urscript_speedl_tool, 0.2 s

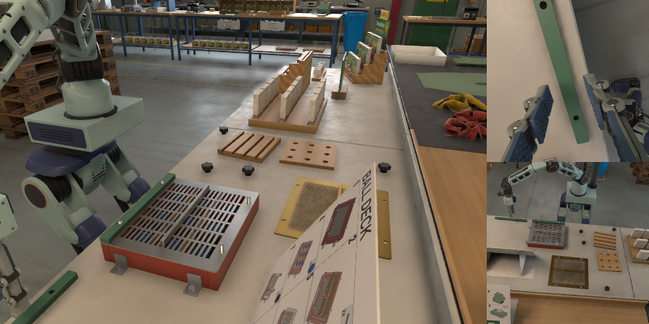R -370 427 366, -1 100 0, -95 -1 32, 43. Base. Camera 500, 0 46 89, 100 0 0

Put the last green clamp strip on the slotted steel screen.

speedl(in_tool([0.052, -0.016, 0.107, 0.02, -0.01, 0.01]), a=5)
rq_move(176)
set_base([0.000, 0.000, 0.00])
